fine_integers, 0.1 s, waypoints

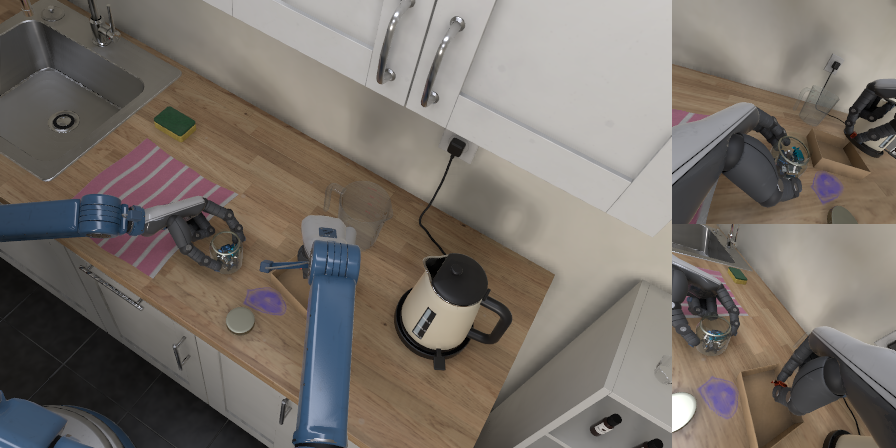R 693 -417 124, 1 6 -100, 86 50 3, 0, tips 21 52 176, 23 81 178, 9 63 94, -14 59 84, -31 58 76. L 650 -225 58, 6 -84 -54, -100 -7 0, 64, tips 21 -23 176, 33 -107 178, 9 -109 178, -14 -61 79, -31 -60 72. Camera 118 -697 1232, 52 22 -83, 53 -84 12
69251,-41707,12411,-15523,-27058,-817,0,2138,5172,17575,2295,8080,17764,932,6289,9425,-1433,5908,8383,-3063,5774,7595,64963,-22494,5843,16836,-15636,9210,6406,2105,-2272,17637,3306,-10722,17788,892,-10893,17772,-1425,-6113,7923,-3143,-5961,7216

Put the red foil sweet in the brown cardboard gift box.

69695,-42877,9220,-16916,-26363,23,38,2185,5479,17497,2357,7730,17657,907,6267,9455,-1470,5906,8430,-2999,5765,7592,65008,-22399,4968,16732,-15373,9404,4947,2449,-6175,16734,3155,-8731,17389,877,-8874,17260,-1456,-6062,7949,-3062,-5915,7230
